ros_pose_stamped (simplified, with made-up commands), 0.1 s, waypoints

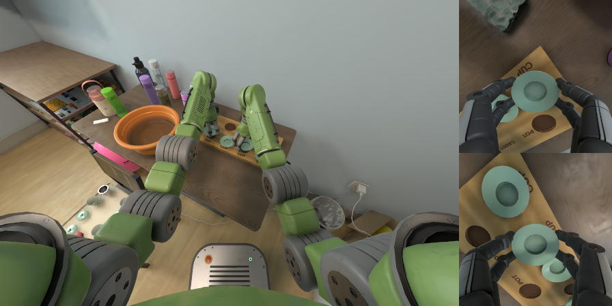R 580 -79 814, 0 0 -100, -52 86 0, 63, tips 18 -40 147, 18 39 147, -18 39 147, -18 -39 147. L 673 96 814, 0 0 -100, 93 38 0, 62, tips 18 39 147, 18 -39 147, -18 -39 147, -18 39 147. Base. Head 0 53. Camera 109 0 1378, 60 0 -80, 0 -100 0
right_pose: {position: {x: 0.5804, y: -0.0788, z: 0.8136}, orientation: {x: 0.268, y: -0.963, z: 0.001, w: 0.000}}
right_gripper: {position: 0.0628}
right_thumb: {thumb_x: 0.0184, thumb_y: -0.0401, thumb_z: 0.1468}
right_index: {index_x: 0.0184, index_y: 0.0387, index_z: 0.1466}
right_middle: {middle_x: -0.0184, middle_y: 0.0385, middle_z: 0.1469}
right_ring: {ring_x: -0.0184, ring_y: -0.0387, ring_z: 0.1467}
left_pose: {position: {x: 0.6730, y: 0.0957, z: 0.8140}, orientation: {x: 0.558, y: 0.830, z: -0.001, w: 0.000}}
left_gripper: {position: 0.0618}
left_thumb: {thumb_x: 0.0184, thumb_y: 0.0390, thumb_z: 0.1468}
left_index: {index_x: 0.0184, index_y: -0.0388, index_z: 0.1468}
left_middle: {middle_x: -0.0184, middle_y: -0.0392, middle_z: 0.1469}
left_ring: {ring_x: -0.0184, ring_y: 0.0389, ring_z: 0.1470}
base: {forward: 0.0000, left: 0.0000, turn_left: 0.000}
head: {pan: 0.000, tilt: 0.929}

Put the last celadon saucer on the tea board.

right_pose: {position: {x: 0.5794, y: -0.0782, z: 0.8108}, orientation: {x: 0.268, y: -0.963, z: 0.000, w: 0.000}}
right_gripper: {position: 0.0605}
right_thumb: {thumb_x: 0.0184, thumb_y: -0.0397, thumb_z: 0.1468}
right_index: {index_x: 0.0184, index_y: 0.0382, index_z: 0.1465}
right_middle: {middle_x: -0.0184, middle_y: 0.0380, middle_z: 0.1468}
right_ring: {ring_x: -0.0184, ring_y: -0.0372, ring_z: 0.1466}
left_pose: {position: {x: 0.6728, y: 0.0964, z: 0.8115}, orientation: {x: 0.557, y: 0.830, z: -0.001, w: 0.002}}
left_gripper: {position: 0.0583}
left_thumb: {thumb_x: 0.0184, thumb_y: 0.0375, thumb_z: 0.1467}
left_index: {index_x: 0.0184, index_y: -0.0367, index_z: 0.1467}
left_middle: {middle_x: -0.0184, middle_y: -0.0393, middle_z: 0.1469}
left_ring: {ring_x: -0.0184, ring_y: 0.0380, ring_z: 0.1469}
base: {forward: 0.0000, left: 0.0002, turn_left: 0.000}
head: {pan: -0.008, tilt: 0.930}
